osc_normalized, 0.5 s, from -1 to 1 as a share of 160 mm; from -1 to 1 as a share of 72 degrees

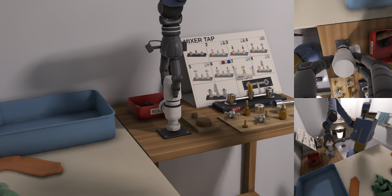R 818 -12 162, 1 0 -100, 88 -48 1, 47, tips 0 -35 176, 15 35 178, -15 35 178. Base. Camera -66 778 513, 75 -58 -31, -62 -78 -5

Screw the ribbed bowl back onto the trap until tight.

[-0.007, -0.004, -0.033, 0.000, 0.000, 0.000, 0.58, 0.000, 0.000, 0.000, 0.000, 0.000, 0.000, 0.000, 0.000, 0.000, 0.000, 0.000, 0.000]
